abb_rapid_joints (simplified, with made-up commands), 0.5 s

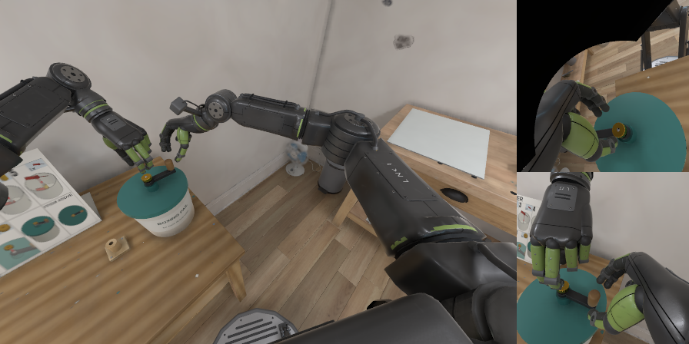R joints 88 14 -85 72 96 -41 28, 570 123 278, -19 49 -85, 82 56 14, 41, tips 15 19 124, 23 74 125, 6 75 126, -10 41 65, -22 40 59. L joints 96 26 -88 41 127 -110 -105, 541 214 277, -3 -1 -100, 63 78 -2, 39, tips 15 -20 124, 24 -74 125, 6 -74 125, -10 -40 66, -21 -39 59. Torso joints 472. Base. Camera 104 -18 622, 68 -18 -72, -25 -97 0
T_ROB_R: MoveAbsJ [88.4,14.5,-84.5,72.5,95.6,-41.2,28.2], v10, fine, tool0;
T_ROB_R: g_MoveTo 40.8;
T_ROB_R: Set_thumb [15.1,18.7,123.9];
T_ROB_R: Set_index [23.2,74.1,124.9];
T_ROB_R: Set_middle [6.3,74.9,125.6];
T_ROB_R: Set_ring [-10.2,41.0,65.4];
T_ROB_R: Set_little [-21.8,39.7,58.6];
T_ROB_L: MoveAbsJ [95.5,26.1,-88.1,40.9,126.7,-110.5,-105.1], v10, fine, tool0;
T_ROB_L: g_MoveTo 39.2;
T_ROB_L: Set_thumb [14.9,-19.7,124.1];
T_ROB_L: Set_index [23.5,-73.9,125.1];
T_ROB_L: Set_middle [6.4,-74.0,125.2];
T_ROB_L: Set_ring [-9.9,-40.4,66.3];
T_ROB_L: Set_little [-21.2,-38.8,59.4];
Set_torso [472.1];
Set_base [0.0,0.0,0.0];

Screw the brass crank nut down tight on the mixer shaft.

T_ROB_R: MoveAbsJ [91.0,33.6,-81.8,88.9,103.1,-48.8,19.4], v300, fine, tool0;
T_ROB_R: g_MoveTo 40.9;
T_ROB_R: Set_thumb [15.2,18.7,123.9];
T_ROB_R: Set_index [23.2,74.9,124.9];
T_ROB_R: Set_middle [6.3,74.8,125.7];
T_ROB_R: Set_ring [-10.2,40.1,66.1];
T_ROB_R: Set_little [-20.9,38.7,59.7];
T_ROB_L: MoveAbsJ [99.3,34.0,-88.6,50.0,136.1,-99.0,-74.2], v100, fine, tool0;
T_ROB_L: Set_thumb [14.3,-20.0,124.4];
T_ROB_L: Set_index [23.5,-74.0,125.1];
T_ROB_L: Set_middle [6.4,-74.1,125.2];
T_ROB_L: Set_ring [-9.9,-40.6,66.4];
T_ROB_L: Set_little [-21.4,-39.4,58.7];
Set_torso [471.0];
